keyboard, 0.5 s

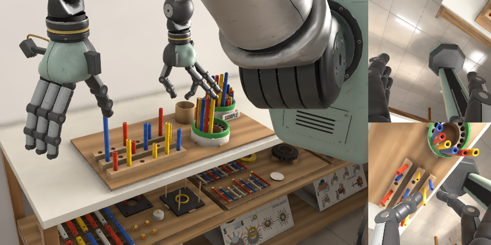R 11 437 1019, 6 100 -1, 96 -7 -27, 22, tips 0 -21 145, 23 102 129, 0 19 146, -23 102 129. L -161 310 571, 0 100 0, 51 0 86, 126, tips 0 76 145, 23 -74 147, 0 -74 147, -23 -74 147. Base. Camera 633, 2 46 89, 100 -5 0

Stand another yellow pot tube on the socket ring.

R> a29 f48 s50 e6
